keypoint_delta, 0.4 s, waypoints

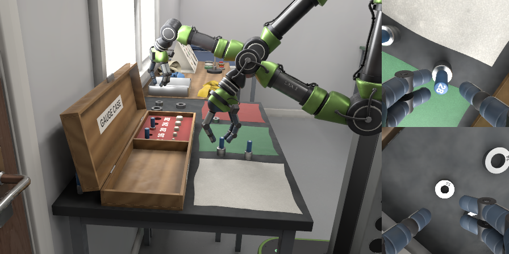R -129 356 1439, 0 100 -1, 78 -1 -63, 30, tips 0 -24 146, 12 23 147, -12 23 147. L 103 404 951, 0 100 0, -96 0 -29, 30, tips 0 24 145, 12 -23 147, -12 -23 147. Base. Camera 464, 1 36 93, 100 -3 0

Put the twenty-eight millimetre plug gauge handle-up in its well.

R500500500503500497496500503t500500500i500500500m500500500 L500509500496500499505500502t500500500i500500500m500500500 B500500500
